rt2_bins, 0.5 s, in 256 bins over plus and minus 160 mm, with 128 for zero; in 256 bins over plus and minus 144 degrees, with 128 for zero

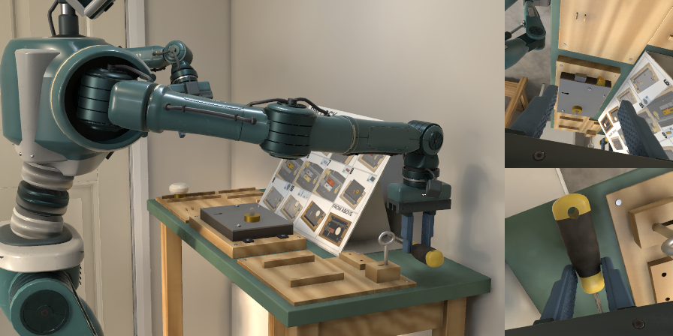R 609 -344 48, 1 2 -100, -100 9 -1, 28. L 375 266 198, 6 -50 -87, 100 3 5, 69. Base. Camera -223 -1514 477, 38 90 -20, 92 -39 0

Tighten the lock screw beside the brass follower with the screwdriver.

0 100 140 203 134 133 97 222 135 45 159 127 118 112 110 128 128 128
